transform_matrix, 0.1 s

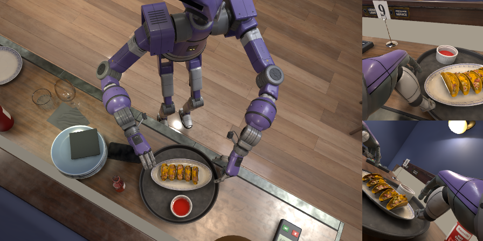R 552 -341 84, 65 16 -74, 72 17 67, 25, tips 15 26 125, 21 66 126, 4 66 125, -13 67 122. L 656 -80 73, -13 -53 -84, -97 25 -1, 52, tips 15 -1 124, 16 -91 125, 6 -44 74, -10 -41 66. Camera 873 -424 1333, -35 19 -92, 28 96 9
right matrix: -0.229 0.723 0.652 0.552 0.973 0.166 0.158 -0.341 0.006 0.671 -0.742 0.084; gripper: 0.025; thumb: 0.015 0.026 0.125; index: 0.021 0.066 0.126; middle: 0.004 0.066 0.125; ring: -0.013 0.067 0.122
left matrix: -0.213 -0.968 -0.134 0.656 -0.809 0.252 -0.531 -0.080 0.547 -0.005 -0.837 0.073; gripper: 0.052; thumb: 0.015 -0.001 0.124; index: 0.016 -0.091 0.125; middle: 0.006 -0.044 0.074; ring: -0.010 -0.041 0.066

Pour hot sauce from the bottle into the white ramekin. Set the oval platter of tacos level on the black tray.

right matrix: -0.230 0.723 0.651 0.531 0.973 0.167 0.159 -0.341 0.006 0.670 -0.742 0.121; gripper: 0.024; thumb: 0.015 0.027 0.125; index: 0.021 0.066 0.125; middle: 0.004 0.065 0.125
left matrix: -0.213 -0.968 -0.136 0.639 -0.809 0.253 -0.531 -0.063 0.548 -0.004 -0.836 0.109; gripper: 0.051; index: 0.015 -0.091 0.126
